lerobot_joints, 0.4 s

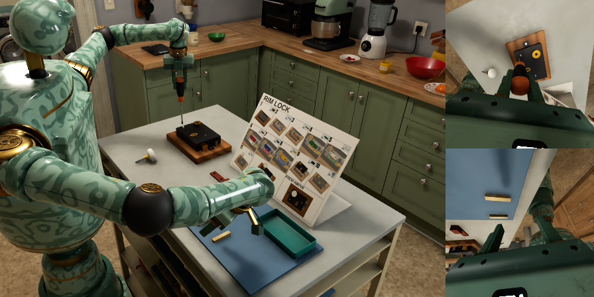R joints 91 30 -105 72 -84 99 -141, 460 -140 99, -47 34 -82, -58 -82 -1, 70. L joints -18 98 32 106 141 -119 149, 373 478 252, 0 -1 -100, 100 -2 0, 28. Torso joints 387. Base. Camera 421 -904 797, 7 85 -52, 100 -8 0
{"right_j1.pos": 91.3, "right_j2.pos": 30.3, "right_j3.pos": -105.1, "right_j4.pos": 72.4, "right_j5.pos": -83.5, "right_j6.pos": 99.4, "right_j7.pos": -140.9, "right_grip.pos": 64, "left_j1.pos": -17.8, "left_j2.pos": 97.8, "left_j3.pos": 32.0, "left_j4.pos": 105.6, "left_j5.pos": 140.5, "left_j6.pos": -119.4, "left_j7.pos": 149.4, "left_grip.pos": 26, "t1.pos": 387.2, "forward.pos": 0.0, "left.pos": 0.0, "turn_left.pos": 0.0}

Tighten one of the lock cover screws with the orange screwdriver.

{"right_j1.pos": 91.3, "right_j2.pos": 30.3, "right_j3.pos": -105.1, "right_j4.pos": 72.4, "right_j5.pos": -83.5, "right_j6.pos": 99.4, "right_j7.pos": -140.8, "right_grip.pos": 64, "left_j1.pos": -19.2, "left_j2.pos": 98.3, "left_j3.pos": 31.7, "left_j4.pos": 105.3, "left_j5.pos": 138.9, "left_j6.pos": -116.9, "left_j7.pos": 147.9, "left_grip.pos": 0, "t1.pos": 387.2, "forward.pos": 0.0, "left.pos": -0.1, "turn_left.pos": 0.0}
